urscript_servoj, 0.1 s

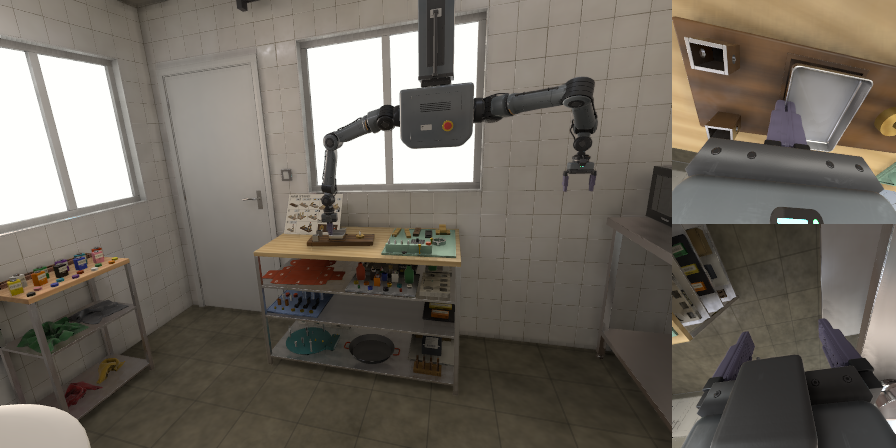R joints 78 126 -106 110 -63 -2 72, 100 -639 338, 0 0 -100, 0 -100 0, 94. L joints 39 75 -121 70 -9 8 -74, 149 644 69, -1 0 -100, 16 -99 0, 2. Torso joints 763. Base. Camera -1780 -101 655, 91 33 -25, 33 -94 -7
servoj([1.3555, 2.1987, -1.8554, 1.9137, -1.0945, -0.0322, 1.2583]) # right
rq_move(0) # right
servoj([0.6838, 1.3084, -2.1187, 1.2194, -0.1587, 0.1470, -1.2973]) # left
rq_move(250) # left
set_torso([0.763])
set_base([0.000, 0.000, 0.0000])

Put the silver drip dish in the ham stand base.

servoj([0.6715, 1.2915, -2.1175, 1.1993, -0.1514, 0.1499, -1.2882]) # left
rq_move(255) # left
set_base([0.000, 0.000, 0.0001])
